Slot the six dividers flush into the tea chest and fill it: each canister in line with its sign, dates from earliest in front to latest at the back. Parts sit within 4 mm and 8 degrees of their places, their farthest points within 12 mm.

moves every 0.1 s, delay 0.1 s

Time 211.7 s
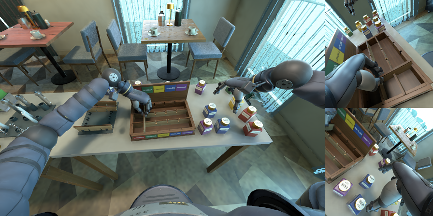C550 R568595337500600500464500593096t515489623i523606624m506605625r490540566l479539559e636555261 L478623341503598480401501489000t515460623i523447625m506447625r490457556l478458551e402591293 E495551

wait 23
L500501499
L500500499t506469484i496520490m499514492
Lt502489496i499507497m500505498
L500500499t500501500i500499500m501499500
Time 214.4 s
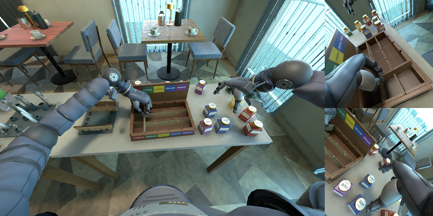C550 R568595337500600500464500593096t515489623i523606624m506606625r490540566l479539559e636555261 L478622341502598480401500490000t514461623i522447625m504446625r490457556l478458551e403591293 E495551

Lt501502500i501498500m501498500
Lt501503500i500497500m500497500
Lt501503500i500496500m500496500
Lt501505500i500494500m500494500r500501502l500501501
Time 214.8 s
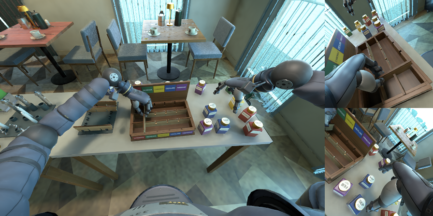C550 R568595337500600500464500593096t515489623i523606624m506606625r490540566l479539559e636555260 L478622341502598480401500490005t514464624i523444625m506444626r490457556l478458551e403591293 E495551

Lt500503501r500502506l501502505
Lr500501504l500501504
Lr500501503l500501503
Lr500500502l500500502
